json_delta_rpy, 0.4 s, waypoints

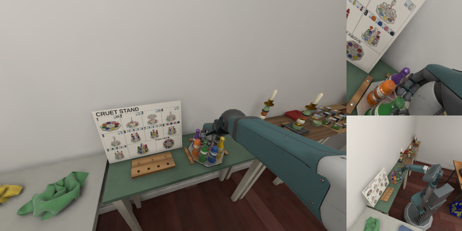R 451 255 149, 0 0 -100, 85 52 0, 27, tips 15 26 124, 24 68 125, 7 68 125. Base. Camera 19 214 571, 74 38 -55, 46 -89 0

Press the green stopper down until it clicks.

{"arm": {"position": {"x": -0.9, "y": 1.8, "z": 20.0}, "rotation": {"roll": -0.1, "pitch": -0.1, "yaw": -0.1}, "thumb": {"thumb_x": -0.5, "thumb_y": -1.0, "thumb_z": 0.1}, "index": {"index_x": -0.1, "index_y": -0.2, "index_z": 0.0}, "middle": {"middle_x": 0.0, "middle_y": -0.8, "middle_z": -0.1}}, "base": {"forward": 0.1, "left": 0.0, "turn_left": 0.0}}
